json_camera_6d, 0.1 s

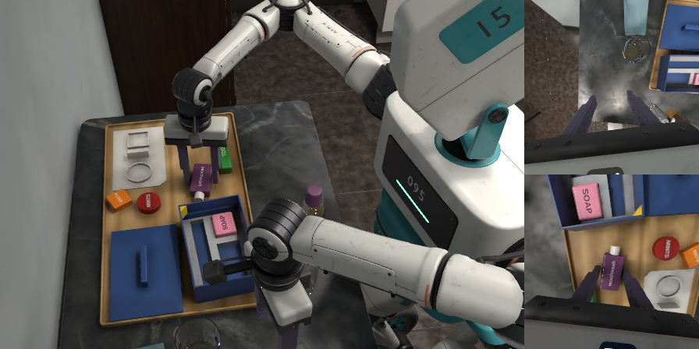R -137 4 1371, 0 67 74, -100 -4 3, 53. L 19 242 931, 0 68 74, -38 -68 62, 70. Base. Camera 1047, 0 -67 -74
{"right": {"position": [-0.137, 0.004, 1.371], "rotation": [-0.050, 0.740, -0.671, -0.999, -0.040, 0.030], "gripper": 0.053}, "left": {"position": [0.019, 0.242, 0.931], "rotation": [-0.924, 0.279, -0.260, -0.381, -0.682, 0.624], "gripper": 0.070}, "base": [0.000, 0.000, 0.000]}

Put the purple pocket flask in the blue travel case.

{"right": {"position": [-0.138, 0.004, 1.371], "rotation": [-0.050, 0.734, -0.677, -0.999, -0.039, 0.031], "gripper": 0.013}, "left": {"position": [0.019, 0.242, 0.931], "rotation": [-0.924, 0.280, -0.259, -0.382, -0.683, 0.623], "gripper": 0.070}, "base": [0.000, 0.000, 0.000]}
